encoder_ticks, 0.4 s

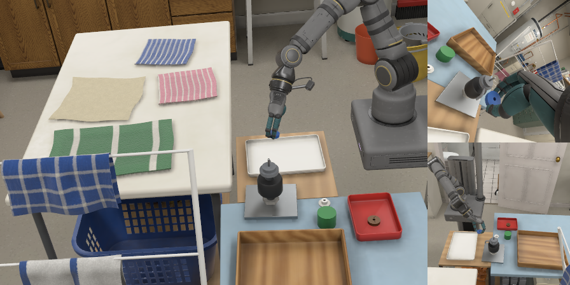R joints 56 27 84 116 11 25 -64, 442 221 192, 18 11 -98, 31 94 16, 26, tips 13 18 104, 18 57 105, 4 56 105. Torso joints 576. Base. Camera 467 1647 1221, 8 -80 -59, -99 -3 -10
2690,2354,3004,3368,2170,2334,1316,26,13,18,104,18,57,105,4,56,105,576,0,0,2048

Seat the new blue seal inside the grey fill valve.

2219,2427,2685,3070,2042,2528,1508,11,14,31,101,18,50,103,4,52,104,576,0,0,2048
